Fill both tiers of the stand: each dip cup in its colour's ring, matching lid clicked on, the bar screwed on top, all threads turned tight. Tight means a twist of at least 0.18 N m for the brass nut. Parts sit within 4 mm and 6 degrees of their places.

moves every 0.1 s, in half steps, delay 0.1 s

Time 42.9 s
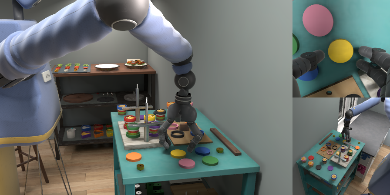C516 R532625511495600503406494535066t500455672i515543674m485543674e486494422

R498520499t500502497i500496494m500497494e508542488
R497512501t500505492i500495492m500496492
R497510503i500495492m500496492
R497508503t500504494i500496492m500496492
R497508501i500496494m500495494
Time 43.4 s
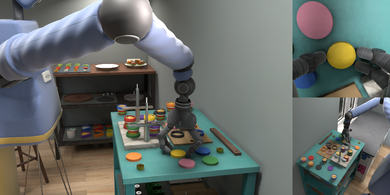C516 R532629511495600502406494535054t500461664i515537664m485537664e488500421

R497508501t500501498i500496496m500495496
R497508501t500501497i500495498m500495498
Rt500501501i500501500m500501500
Rt500504503i500498499m500498499
Rt500510502i500494498m500494498
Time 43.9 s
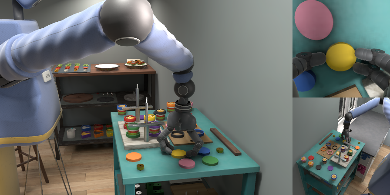C516 R532630511496600502406495535051t500461662i515534660m485534661e488501421

R495504502t500514499i500490497m500490497
hold
Rt500515494i500488496m500488496
hold
Rt500514494
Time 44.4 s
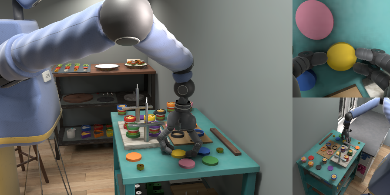C516 R532630511496600502406495535049t500463662i515534661m485534661e488501421

R496500501
R496484501
R496464505500498500500
R502434518500490500500
R507414530500482500500e496450524
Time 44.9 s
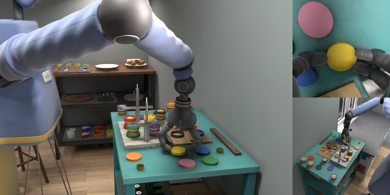C516 R532624512495600503405494532048t500463661i515534661m485534661e487498421

R512404544500474500500e502440539
R512408551500466500500e505444546
R511414554499462502500e507448549
R507422555499464502500e508452551
R500430561500464500500
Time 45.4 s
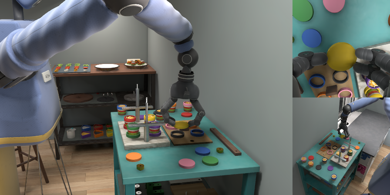C516 R535600525494600501400494502048t500463661i515534661m485534661e487482433

R493440565500462500500
R482458572499462502500
R474474576499464502500e517474563
R465492577500464500500e517480561
R458502574500464500500t500512497i500487495m500487495
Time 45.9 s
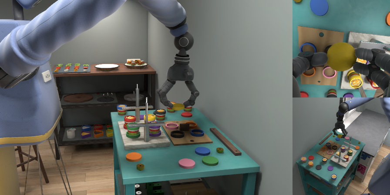C516 R530591544494600498405493468048t500463661i515534661m485534661e491472450

R451510570500464500500
R445514570500462500500
R439520568502462501500
R434524569501464503500e519500555
R431526565499466502500
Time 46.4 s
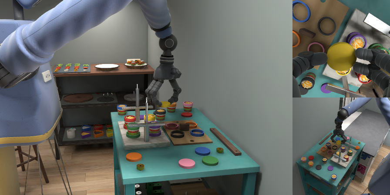C516 R516596562494600496422493438049t500463662i515534661m485534661e496471466

R434526562500468500500
R448520548502478501500
R464512532502486501500
R482506515
R492502506500498500500
